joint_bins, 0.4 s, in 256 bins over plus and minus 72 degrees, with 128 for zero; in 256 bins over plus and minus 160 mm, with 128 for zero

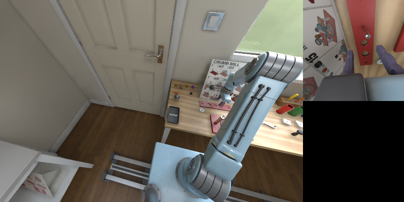R joints 18 43 -3 94 -9 50 52, 583 -187 58, 0 1 -100, -100 -3 0, 51. Torso joints 462. Base. Camera 12 202 660, 58 14 -80, 23 -97 0

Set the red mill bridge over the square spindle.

127 129 127 129 129 125 131 180 128 128 128 128
